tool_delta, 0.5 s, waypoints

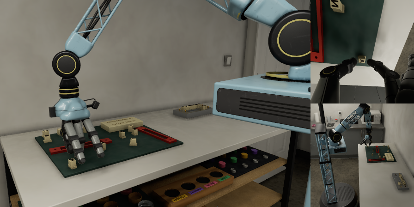R -262 327 768, 4 100 -4, 66 -6 -75, 27, tips 0 -26 176, 30 125 157, 0 24 178, -30 125 157. Base. Camera 395, 0 21 98, 100 -2 0

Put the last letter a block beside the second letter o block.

R492501500500500496499t500499500i500500500m500500500r500500500 B500500499
